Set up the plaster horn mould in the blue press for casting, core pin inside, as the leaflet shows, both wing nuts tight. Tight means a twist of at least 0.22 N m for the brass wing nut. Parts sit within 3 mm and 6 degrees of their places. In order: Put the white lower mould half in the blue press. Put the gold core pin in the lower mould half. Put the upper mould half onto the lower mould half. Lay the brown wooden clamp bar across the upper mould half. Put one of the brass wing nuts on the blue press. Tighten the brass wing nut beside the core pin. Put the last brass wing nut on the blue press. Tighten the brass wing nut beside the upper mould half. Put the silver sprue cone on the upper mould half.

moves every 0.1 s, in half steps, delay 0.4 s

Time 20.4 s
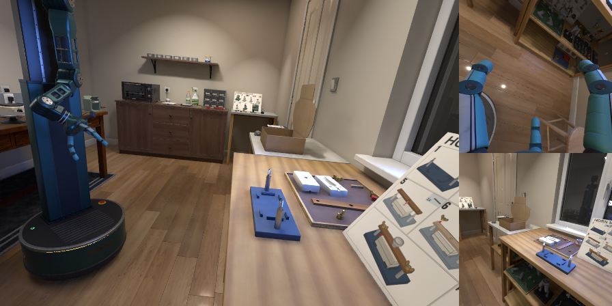C517 R349576493572568485490488401148t500416653i573542653m427542653e297505543

hold
R502500492496498500500t500506500i495497500m505497500
R503500480492496502500t500512500i490494500m510494500
R508498458484492505500t500511500i490494500m510494500
R516494435474486505500t500509500i491495500m509495500
R525490413464476507500t500506500i491495500m509495500
R534486397458468510500t500505500i491495500m509495500
R546478390454462512500t500505500i491495500m509495500
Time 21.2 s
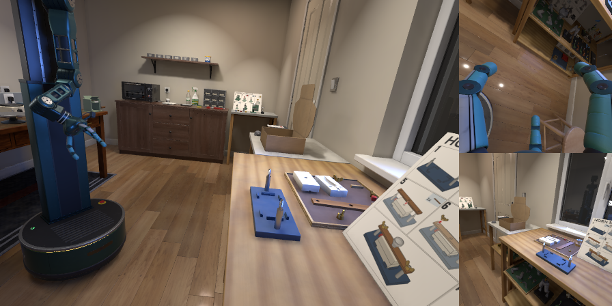C517 R349576491571568483492484402133t500425653i565537653m435537653e297505542

R554470392452458514500t500507500i491495500m509495500
R562462402453454516500t500508500i492495500m508495500
R567456412453450516500t500508500i496498500m504498500
R573450419455446516500t500508500i497498500m503498500
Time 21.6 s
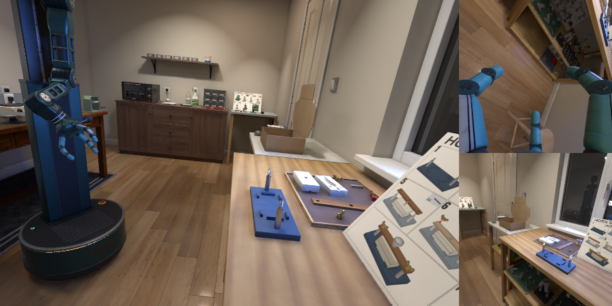C517 R355573472571567479511459410111t500434653i554531653m446531653e300505530

R577446429459444518500t500500499i494497499m505497499
R582442441461444519500t500511499i479488496m521488496
R584438453463444521500t500501500i501500500m499500500
R585432465465442523500t500502500
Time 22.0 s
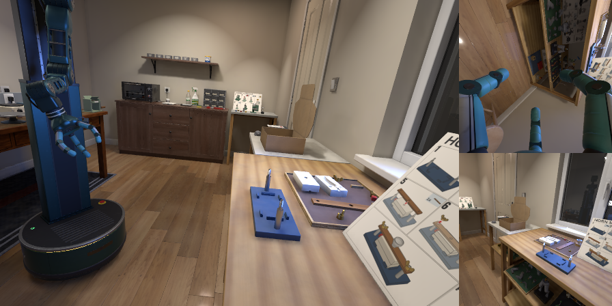C517 R369565452572567481544435438092t500443653i546527653m454527653e308502513

R583428475467442527500
R580424487469442529500
R576420497473444533500
R570414509475444537500
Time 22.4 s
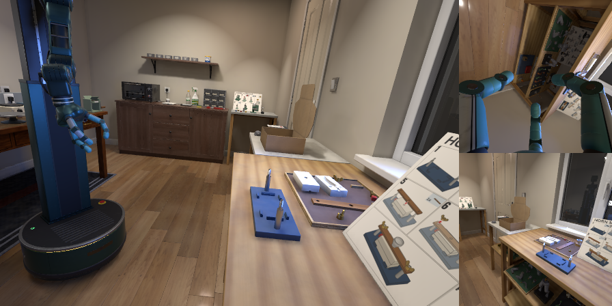C517 R386553440568573490571432481075t500449652i537522652m462522652e321494499

R565408520477446541500
R553406534480450543500
R544402544484454547500
R530410551488462546500
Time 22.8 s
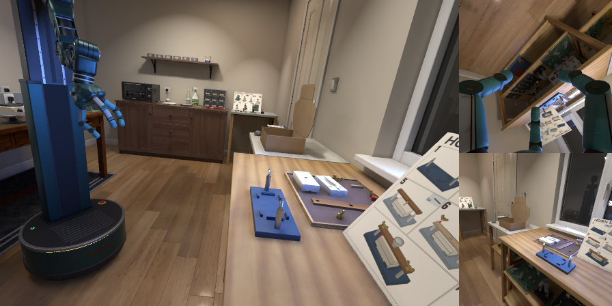C517 R401537438552585500582450527086t500449652i544526653m455526653e338482492

R518420551492470542500
R506444544497480532500
R499464530499488522500
R497482516501494514500
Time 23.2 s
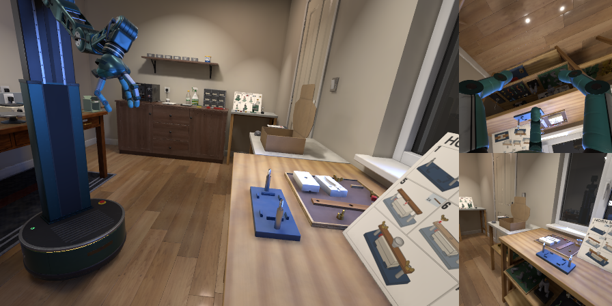C517 R411518446523597501577482561087t500449652i545526653m455526653e356467493

hold
hold
R500500500
hold
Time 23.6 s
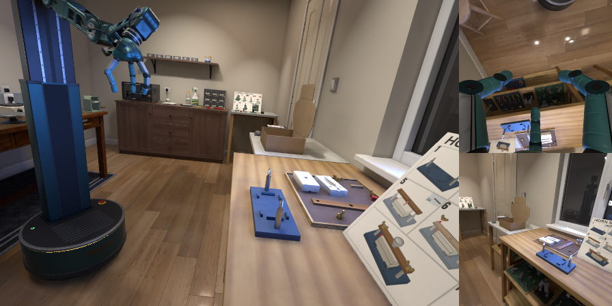C517 R411508454501600500570499571087t500449652i545526653m455526653e365458498

B502500500
B506500502
B513500503
B521500505
B528500507
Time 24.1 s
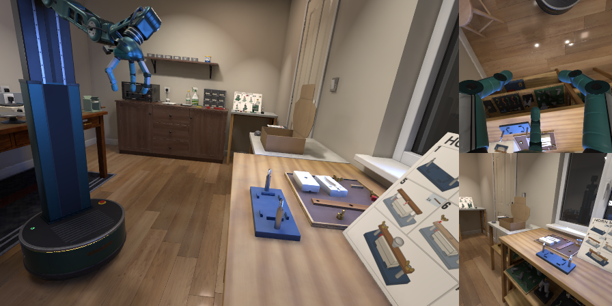C517 R411507454500600500570500572087t500449652i545526653m455526653e366456498

B534500509
B539500510
B545501511
B551501513
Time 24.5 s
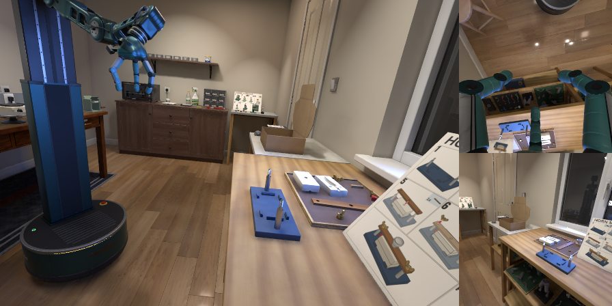C517 R417507452500600500569500572087t500449652i545526653m455526653e371457496

B557501513
B561501513
B565501515
B568501515
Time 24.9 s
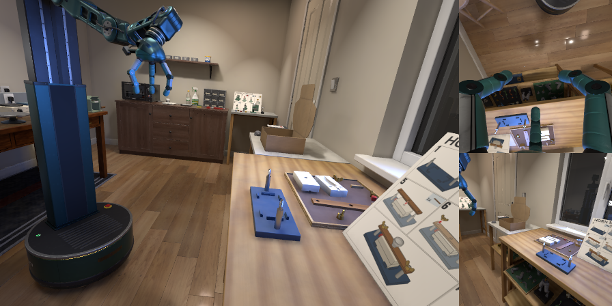C517 R435507448500600500567500575087t500449652i545526653m455526653e385457491

B571501516
B573501517
B575501518
B576501518
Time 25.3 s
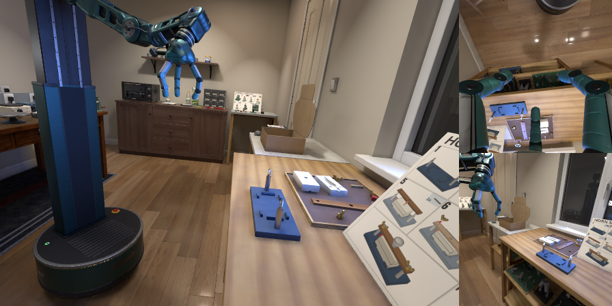C517 R461507440500600500564500577087t500449652i545526653m455526653e409457482

B577501519
B576502519
B575502518
B574501516
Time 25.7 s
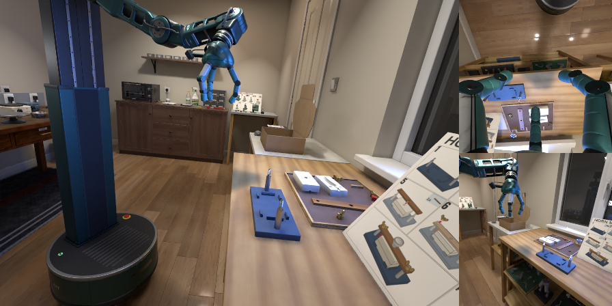C517 R492507433500600500560500580087t500449652i545526653m455526653e438457472

B572501515
B569501517
B565501516
B561501514
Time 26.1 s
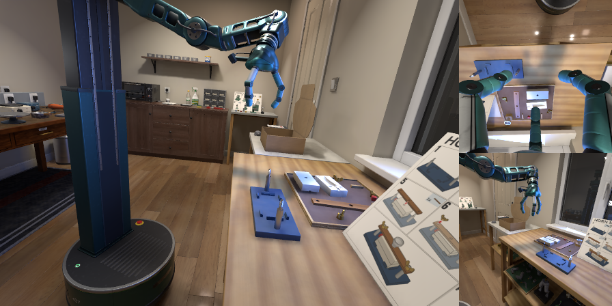C517 R521507429500600500556500583087t500449652i545526653m455526653e469456465

B558501514
B552501512
B547501510
B541501509
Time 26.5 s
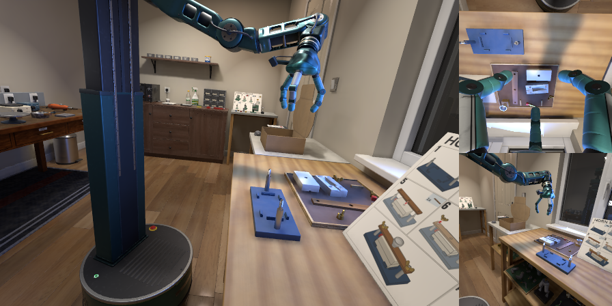C517 R555507425500600500551500586087t500449652i545526653m455526653e497456458

B535500507
B528500505
B522500505
B515500505
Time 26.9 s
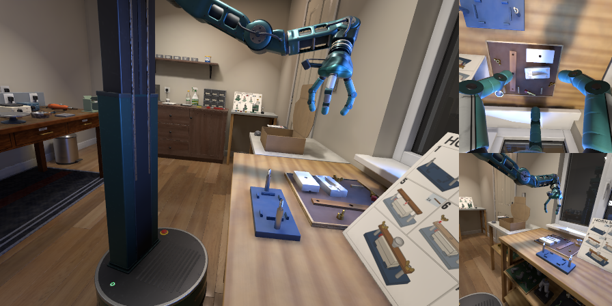C517 R577507424500600500548500588087t500449652i545526653m455526653e519456455

B508500503
hold
hold
hold
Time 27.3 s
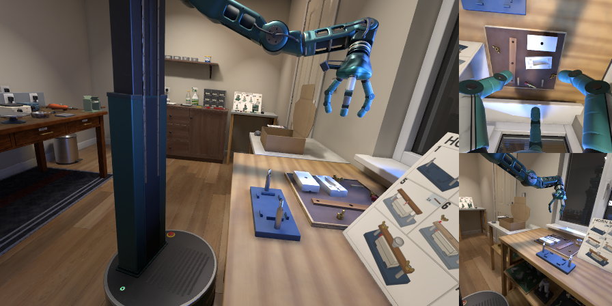C517 R588507423500600500547500588087t500449652i545526653m455526653e532456453

hold
hold
hold
R502500502
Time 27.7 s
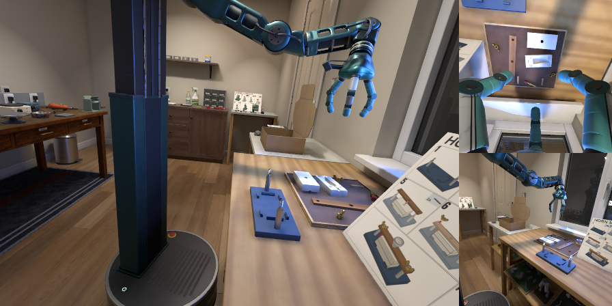C517 R589507423500600500547500588087t500449652i545526653m455526653e534456452

R500500506
R500500508
R502500508500498500500
R502500508
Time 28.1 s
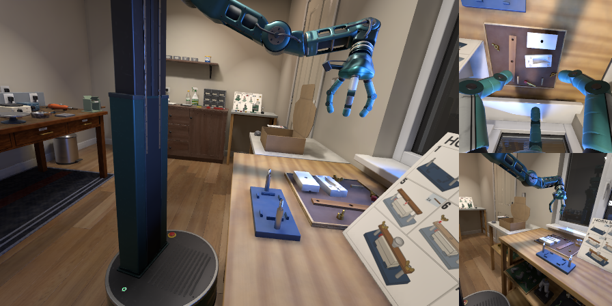C517 R590507423500600500547500589087t500449652i545526653m455526653e533457453

R502500508
hold
hold
R500500500
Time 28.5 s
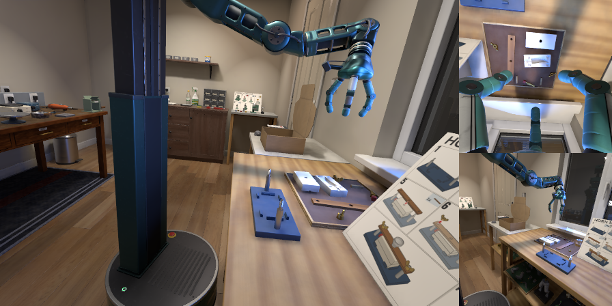C517 R590507425500600500546500589087t500449652i545526653m455526653e534456453

hold
hold
R500506500
R500514500e500514500
R500526500e500528500
